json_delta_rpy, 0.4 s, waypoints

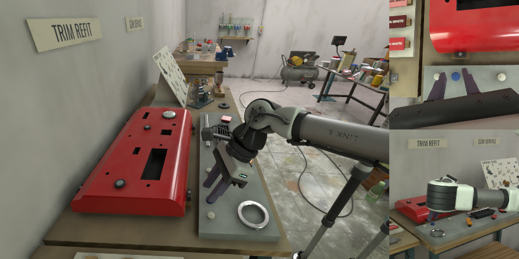R 731 141 901, 44 12 -89, 26 -97 -1, 36. Base. Camera 752 481 1275, 6 -86 -51, -100 -8 3

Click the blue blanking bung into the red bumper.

{"arm": {"position": {"x": -0.6, "y": 0.1, "z": -20.3}}}
